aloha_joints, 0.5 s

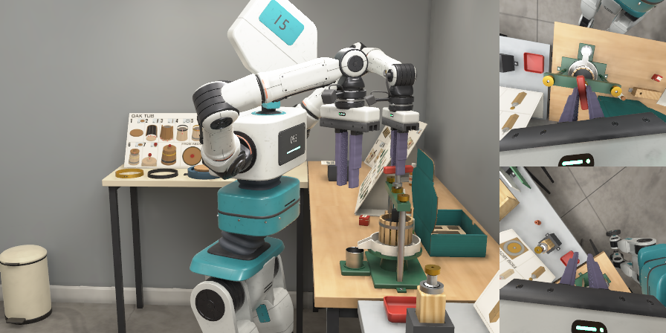R joints 149 53 -124 94 -57 104 -33, 410 -330 352, 0 -1 -100, -93 38 -1, 22. L joints 140 10 -123 84 -39 82 93, 440 45 301, 0 0 -100, -63 78 0, 18. Torso joints 385. Base. Camera 782 -1581 679, -43 88 -22, 90 44 -1
[2.443, 0.181, -2.140, 1.462, -0.674, 1.427, 1.628, 0.14, 2.603, 0.919, -2.164, 1.633, -0.993, 1.822, -0.581, 0.17, 0.385, 0.000, 0.000, 0.000]

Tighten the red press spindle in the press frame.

[2.435, 0.187, -2.128, 1.462, -0.686, 1.433, 1.582, 0.00, 2.603, 0.919, -2.164, 1.633, -0.993, 1.822, -0.580, 0.17, 0.385, 0.000, 0.000, 0.000]
